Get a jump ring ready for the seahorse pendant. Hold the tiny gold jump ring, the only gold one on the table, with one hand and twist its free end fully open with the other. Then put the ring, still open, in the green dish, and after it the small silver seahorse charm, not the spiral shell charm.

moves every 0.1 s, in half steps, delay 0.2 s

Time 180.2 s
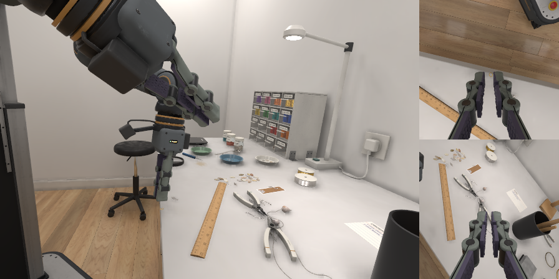C513 R496509318561555556579455458006e388457318 L473558358492599486448507585012e413478409

L486494498478440519500
L486494498480440521500
L485496500479440523500
L485496500479440523500
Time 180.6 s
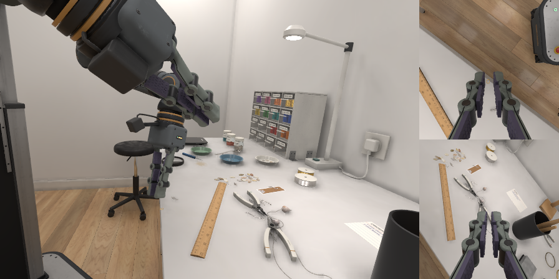C513 R496509319561555556579455458006e388457318 L471557358489595469418509557012e410481416

L487498501478440525500
L487498501478442527500
L487498501480442528500
L488498499479444530500
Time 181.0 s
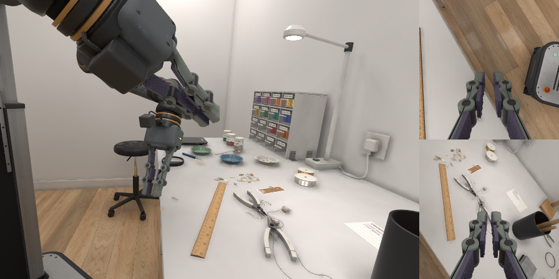C513 R496509319561555556579455458006e388457318 L469557357491588453402501520012e406483423

L488498499481444532500
L489498501480444534500
L487500501480446534500
L489500501480446534500
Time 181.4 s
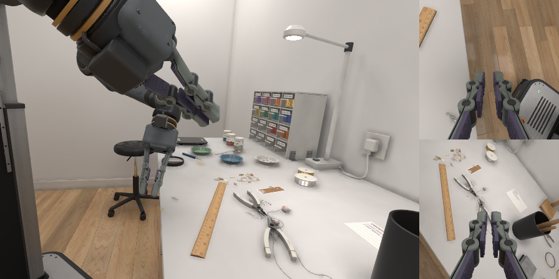C513 R496509319561555556579455458006e388457318 L467557357495579439403482485012e403484429

L489502501482448536500
L489502501481448538500
L492504500480448540500
L492504500480448540500
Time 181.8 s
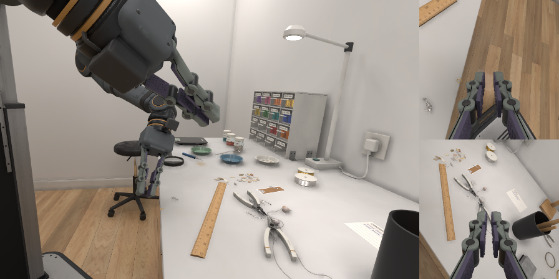C513 R496509319561555556579455458006e388457318 L465557357501571429420458457012e399485433

L494504500480450540500
L493506502482452541500
L494508500482454543500
L496508501482454541500
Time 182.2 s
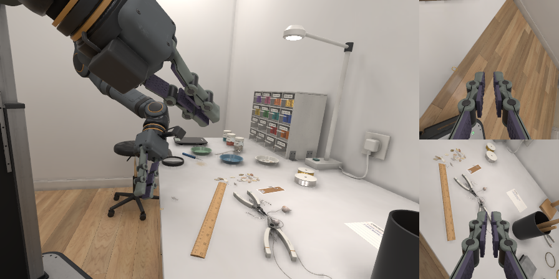C513 R496509319561555556579455458006e388457318 L464558357508563423452435442012e395485436

L496508501483456539500
L498508501483460537500
L498508501485466533500
L499510502488468530500
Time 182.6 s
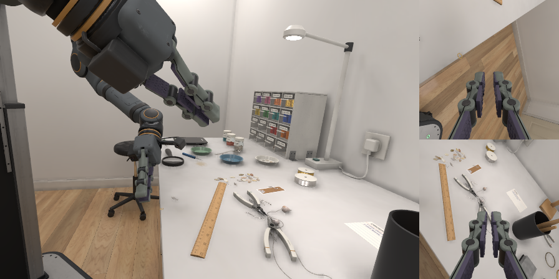C513 R496509319561555556579455458006e388457318 L464560357516557419489420441012e393486436

L501514502491472525500
L501520502494476521500
L508526502500482515500
L513528504506488508500
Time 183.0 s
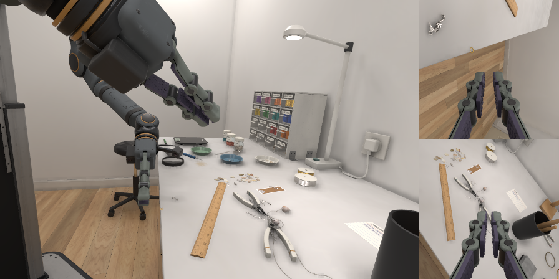C513 R496509319561555556579455458006e388457318 L464562358522554419518416449012e392486436

L519520505
L519510507504496499500
hold
L503498503502498499500
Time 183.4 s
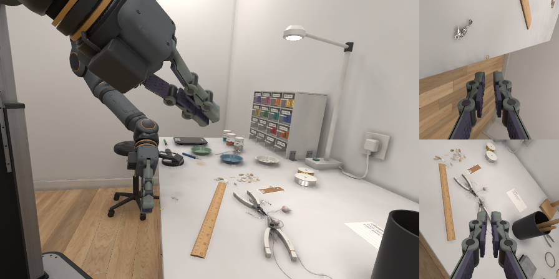C513 R496508319561555556579455458006e388457318 L466567358525556421528418450012e395486433

hold
L498498499
hold
hold
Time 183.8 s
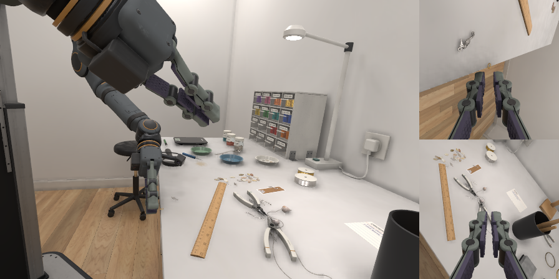C513 R496508319561555556579455458006e388457318 L468568359527557422528418450012e396485433

L502498499
L504496499
L506496500
L506498502
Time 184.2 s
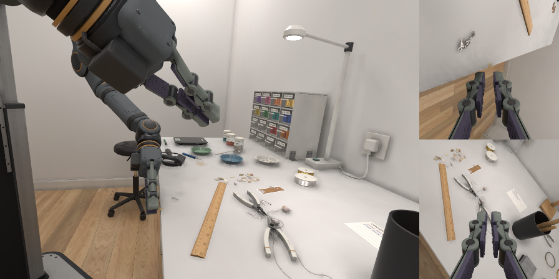C513 R496509319561555556579455458006e388457318 L468568359527557423528419449012e396485433

L506498502
L504498501
L503498503
L501498502
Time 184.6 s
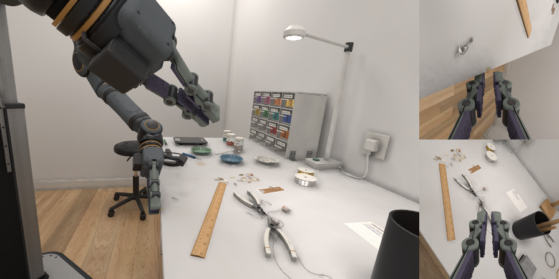C513 R496509319561555556579455458006e388457318 L470568359527557422528418449012e397485433

L501498502
L503498503
hold
hold
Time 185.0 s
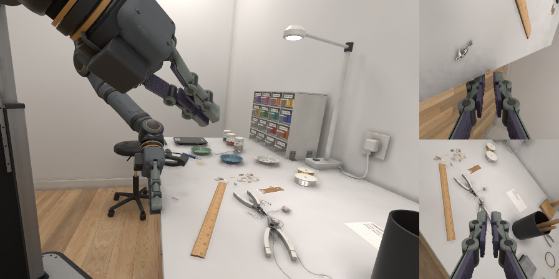C513 R496508319561555556579455458006e388457318 L470568359526557422528418449012e398485433

L499498502
L496498501
L494498500
L492498500
hold
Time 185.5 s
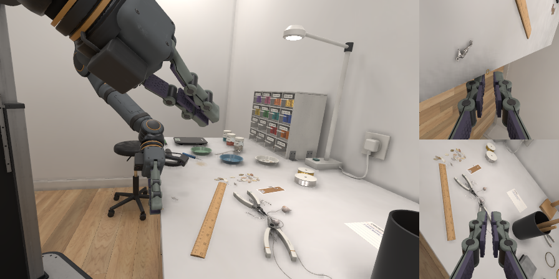C513 R496509319561555556579455458006e388457318 L470568359526557422528419449012e398485433

hold
hold
hold
L500496500
